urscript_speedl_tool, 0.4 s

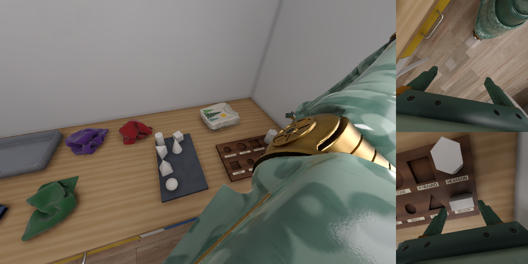R 419 525 403, 0 100 -1, 96 0 26, 72. L -425 407 -213, 0 100 0, 73 -1 -68, 110. Base. Head -49 46. Camera 601, 0 72 70, 100 0 0

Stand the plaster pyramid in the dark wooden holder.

speedl(in_tool([0.004, -0.027, -0.056, 0.00, 0.00, 0.00]), a=5) # right
rq_move(88) # right
speedl(in_tool([0.000, 0.000, 0.000, 0.00, 0.00, 0.00]), a=5) # left
rq_move(0) # left
set_base([0.000, 0.000, 0.000])
set_head([0.00, 0.00])
